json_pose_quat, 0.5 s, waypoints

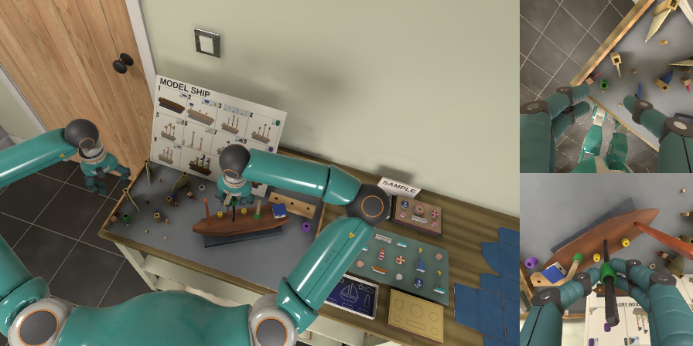R 419 -145 1024, 12 0 -99, 28 96 3, 10, tips 0 -14 145, 12 12 147, -12 14 146. L 487 220 984, 1 0 -100, 35 -94 0, 40, tips 0 29 146, 12 -28 147, -12 -27 147. Base. Camera -24 -144 1839, 55 -8 -83, -2 -100 8
{"right": {"position": [0.419, -0.145, 1.024], "rotation": [0.057, 0.143, 0.988, 0.006], "gripper": 0.010, "thumb": [0.000, -0.014, 0.145], "index": [0.012, 0.012, 0.147], "middle": [-0.012, 0.014, 0.146]}, "left": {"position": [0.487, 0.220, 0.984], "rotation": [0.001, 0.984, 0.176, 0.003], "gripper": 0.040, "thumb": [0.000, 0.029, 0.146], "index": [0.012, -0.028, 0.147], "middle": [-0.012, -0.027, 0.147]}, "base": [0.000, 0.000, 0.000]}

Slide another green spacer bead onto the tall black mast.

{"right": {"position": [0.420, -0.145, 0.991], "rotation": [0.058, 0.143, 0.988, 0.007], "gripper": 0.000, "thumb": [0.000, -0.005, 0.141], "index": [0.012, 0.007, 0.145], "middle": [-0.012, 0.005, 0.142]}, "left": {"thumb": [0.000, 0.029, 0.145], "index": [0.012, -0.027, 0.146], "middle": [-0.012, -0.027, 0.146]}}
